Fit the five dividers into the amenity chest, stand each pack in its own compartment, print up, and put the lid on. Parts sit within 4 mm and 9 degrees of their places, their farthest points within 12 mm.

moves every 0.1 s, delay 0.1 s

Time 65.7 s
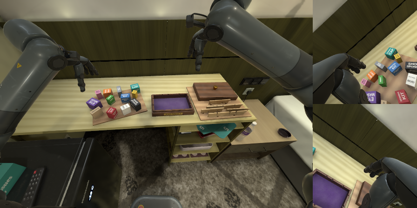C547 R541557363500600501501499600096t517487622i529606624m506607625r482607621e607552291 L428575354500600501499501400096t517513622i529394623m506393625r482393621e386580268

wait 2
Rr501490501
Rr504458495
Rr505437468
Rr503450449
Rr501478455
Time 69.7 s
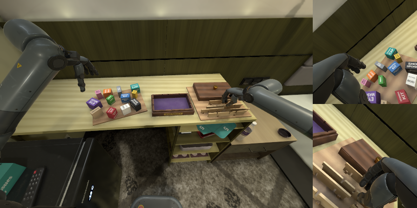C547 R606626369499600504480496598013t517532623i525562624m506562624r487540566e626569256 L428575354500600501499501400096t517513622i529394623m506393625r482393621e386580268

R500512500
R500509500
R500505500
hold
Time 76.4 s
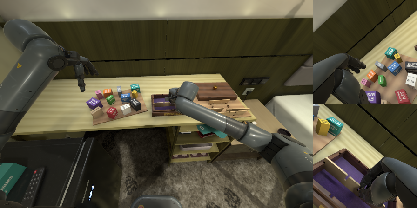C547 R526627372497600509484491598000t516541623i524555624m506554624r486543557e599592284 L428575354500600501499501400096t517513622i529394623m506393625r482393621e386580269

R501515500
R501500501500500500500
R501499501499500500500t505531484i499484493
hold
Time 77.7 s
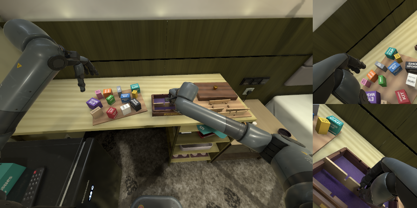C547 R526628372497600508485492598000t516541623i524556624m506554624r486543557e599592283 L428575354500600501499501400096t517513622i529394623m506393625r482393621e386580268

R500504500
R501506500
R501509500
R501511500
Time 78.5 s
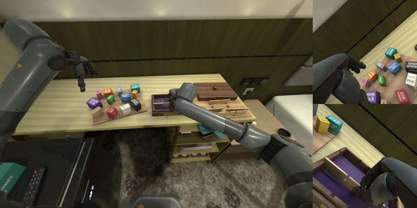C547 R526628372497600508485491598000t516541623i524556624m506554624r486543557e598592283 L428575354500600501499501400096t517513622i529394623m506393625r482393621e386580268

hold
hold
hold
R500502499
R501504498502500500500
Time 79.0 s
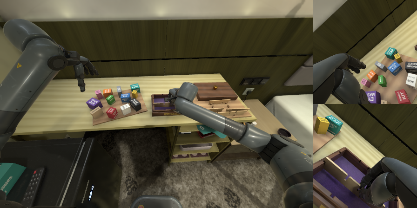C547 R526628372497600509485491598000t516541623i524556624m506555624r486543557e598593283 L428575354500600501499501400096t517513622i529394623m506393625r482393621e386580268

R501506497503500500500
R500509498
R500511499
R501513499
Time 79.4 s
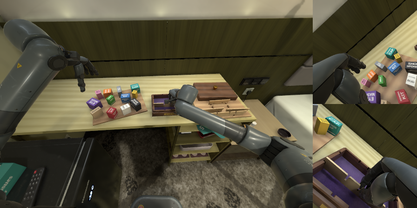C547 R526628372497599512485487598000t516541623i524556625m506555624r486543557e599594282 L428575354500600501499501400096t517513622i529394623m506393625r482393621e386580269

R501514499
R500515499
R500515499
R500517499
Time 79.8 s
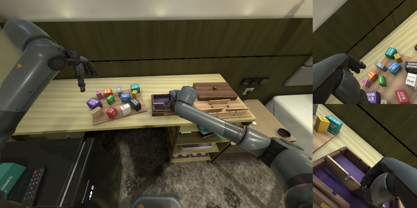C547 R526630372497599513485487598000t516541623i524556624m506555624r486543557e599594282 L428575354500600501499501400096t517513622i529394623m506393625r482393621e386580269

R500519499
R501519500
R501518499
hold
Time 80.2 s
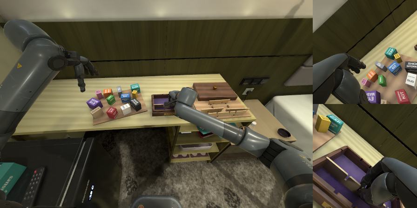C547 R526631373497599513485486598000t516542622i524556624m506555624r486543557e598595282 L428574354500600501499501400096t517513622i529394623m506393625r482393621e386580269

hold
R501515500t505526488i499485494m500487494
R501513500t502511496i499494498m500494498
R501511499t500499500i500501500m500501500
R501510499i500501500
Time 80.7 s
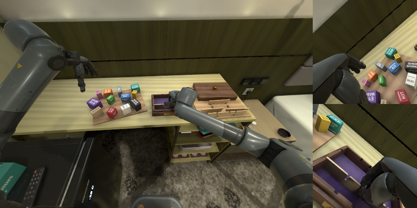C547 R526631372497599513485487598000t516541623i524557625m506555624r486543557e598595282 L428575354500600501499501400096t517513622i529394623m506393625r482393621e386580269

R501508500t500498500i500501500m500501500
R500500500t500498500i500501500m500501500
R500486499500499500500t500495500i500504500m500504500
R500471499500497500500t500494501i500504500m500505500r500499504
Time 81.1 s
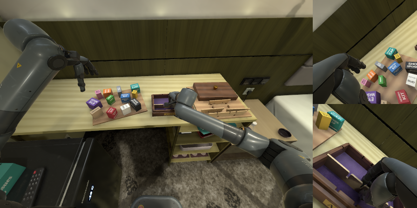C547 R526633371497599511485489598004t516538623i525559625m506558624r486543557e599595281 L428575354500600501499501400096t517513622i529394623m506393625r482393621e386579268

R501461500500489500500t501495501r500497506e513478506
R503459499500480500500i500500499m500501500r500498507
R510466496500473501500i500499500r500499505
R518477491500470501500t500499500r500500504
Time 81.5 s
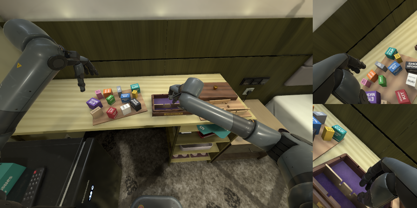C547 R527617371495599510465489593012t517533624i525562624m506562624r487540563e606584282 L428575354500600501499501400096t517513622i529394623m506393625r482393621e386580268

R525487488500469500500
R527492487500469500500
R528496488500470501500
R528498488500470501500
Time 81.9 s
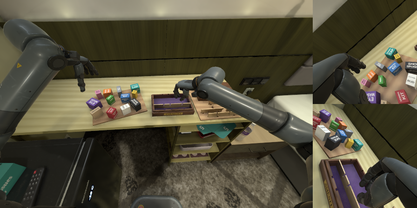C547 R537611366491599508427488568013t517532624i525561625m506562624r487540566e616573276 L428575354500600501499501400096t517513622i529394623m506393625r482393621e386580268

R528500487500469500500
R528500487499469500500
R528500487499469501500
R527500486499468501500
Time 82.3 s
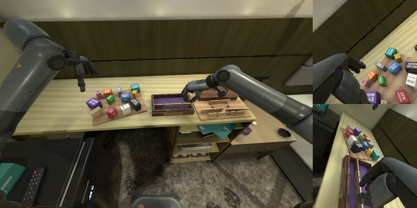C547 R550611359488599503404488523013t517532624i525561625m506562624r487540566e617571275 L428575354500600501499501400096t517513622i529394623m506393625r482393621e386580268

R527501486499468500500
R527501487499469500500
R528501487499469500500
R528501486499469500500
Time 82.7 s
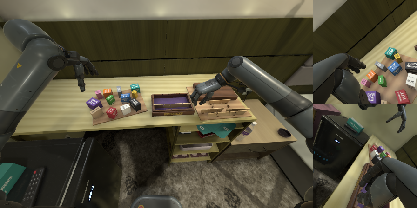C547 R560611354487599498402487483013t517532624i525561625m506562624r487540566e614571279 L428575354500600501499501400096t517513622i529394623m506393625r482393621e386580268

R528501486499469500500
R528501487499469500500e492492512
R527502487499469499500e494485512
R528501486500469499500e498479509
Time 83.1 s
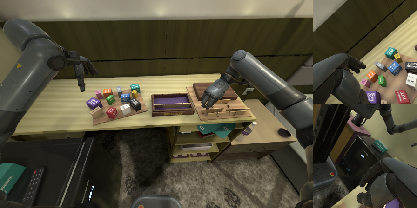C547 R573611348489599492423487437013t517532624i525561625m506562624r487540566e611568284 L428575354500600501499501400096t517513622i529394623m506393625r482393621e386580268

R528501486500469499500e499473509
R527500486499469499500e499461508
R527500487499469499500e498457508
R528500486499469500500e496460505
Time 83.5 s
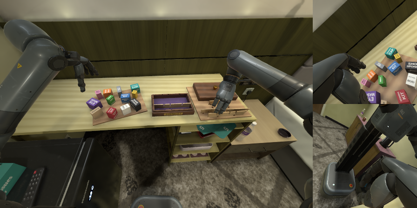C547 R585611342494599489460487409013t517532624i525561625m506562624r487540566e611553287 L428575354500600501499501400096t517513622i529394623m506393625r482393621e386580268

R528501486499469500500e497466501
R528502486500470500500e501476496
R529505485500471500500e505484492
R530510484499473499500e508492489
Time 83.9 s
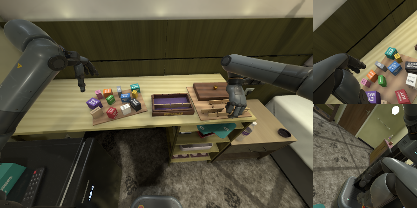C547 R596612336499599487498487401013t517532624i525561625m506562624r487540566e611542285 L428575354500600501499501400096t517513622i529394623m506393625r482393621e386580268

R523517487500482499500
R513521493500492500500
R505514497
R501505500
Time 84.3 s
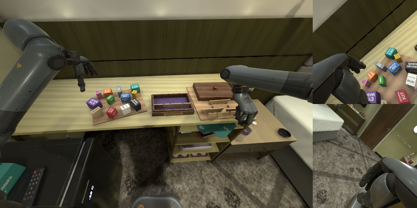C547 R604619332502599487520486403013t517532624i525561625m506562624r487540566e613543283 L428575354500600501499501400096t517513622i529394623m506393625r482393621e386580268

hold
hold
B501500500
B509500500
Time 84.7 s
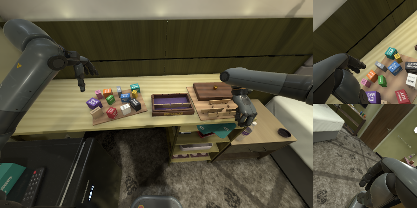C547 R605619332502599487520487403013t517532624i525561625m506562624r487540566e614543283 L428575354500600501499501400096t517513622i529394623m506393625r482393621e386580268

B524500500
B539500500
B546500500
B544500500
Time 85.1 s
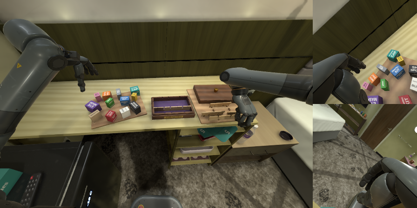C547 R604619332502599487520487403013t517532624i525561625m506562624r487540566e614543287 L428574354500600501499501400096t517513622i529394623m506393625r482393621e386580272

B534500500
B517500500
hold
hold
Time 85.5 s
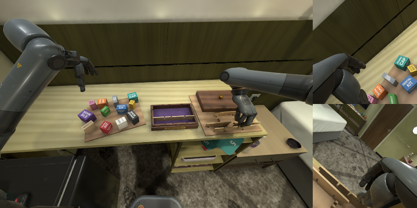C548 R604620330502599486520486403013t517532624i525561625m506562624r487540566e614543280 L428575353500600500499500400096t517513622i529394623m506393625r482393621e385579265

hold
hold
hold
hold
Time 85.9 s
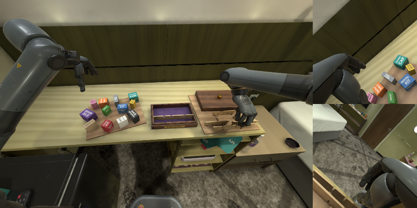C547 R604619332502599487520487403013t517532624i525561625m506562624r487540566e614543284 L428574354500600501499501400096t517513622i529394623m506393625r482393621e386580269

hold
hold
hold
R500508501
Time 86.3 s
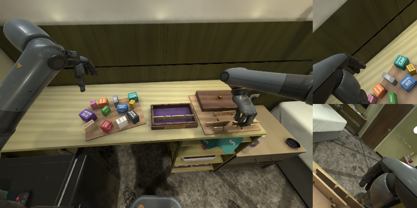C547 R604619332502599487520487403013t517532624i525561625m506562624r487540566e614543284 L428574354500600501499501400096t517513622i529394623m506393625r482393621e386580269

R500515501
R501519500
R501518499
R500517499
